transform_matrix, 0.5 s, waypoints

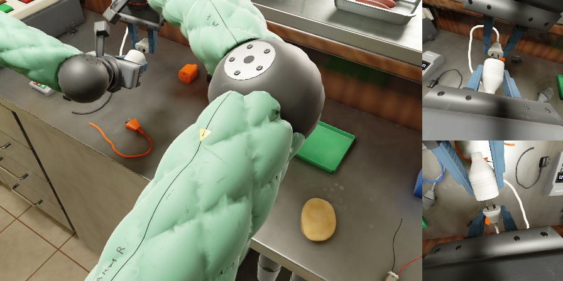R 892 223 208, 10 14 -99, -24 97 11, 35. L 835 210 193, 86 27 -43, 25 -96 -12, 41. Camera 321 -343 698, 58 38 -72, 55 -84 0
right matrix: -0.967 -0.236 0.100 0.892 -0.221 0.965 0.140 0.223 -0.129 0.113 -0.985 0.208; gripper: 0.035
left matrix: 0.450 0.247 0.858 0.835 0.002 -0.961 0.275 0.210 0.893 -0.122 -0.433 0.193; gripper: 0.041

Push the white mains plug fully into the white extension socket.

right matrix: -0.967 -0.238 0.094 0.883 -0.224 0.965 0.136 0.220 -0.123 0.110 -0.986 0.207; gripper: 0.025
left gripper: 0.032
